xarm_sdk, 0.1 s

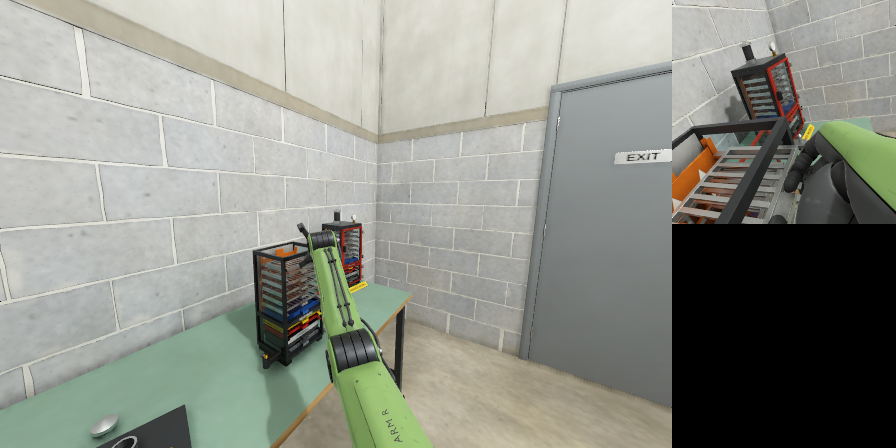R 710 -572 1069, 75 7 -66, 10 -99 2, 15, tips 18 24 108, 18 64 109, 7 43 66, -10 38 59. Base. Head -47 8. Camera 113 -69 1319, 67 -73 -14, -74 -68 0
arm.set_servo_cartesian([709.8, -571.7, 1068.8, 178.6, -48.6, 7.0])
arm.set_gripper_position(129)
arm.move_thumb(18.5, 24.1, 108.4)
arm.move_index(17.8, 63.8, 108.5)
arm.move_middle(6.7, 43.5, 66.0)
arm.move_ring(-10.0, 37.6, 59.0)
base.move(0.0, 0.0, 0.0)
head.move(-47.4, 7.8)

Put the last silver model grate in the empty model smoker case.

arm.set_servo_cartesian([725.2, -569.3, 1068.3, 178.3, -51.8, 7.2])
arm.set_gripper_position(1)
arm.move_thumb(17.7, 36.8, 101.6)
arm.move_index(20.5, 46.9, 98.3)
arm.move_middle(6.7, 43.5, 65.9)
arm.move_ring(-10.0, 37.5, 59.0)
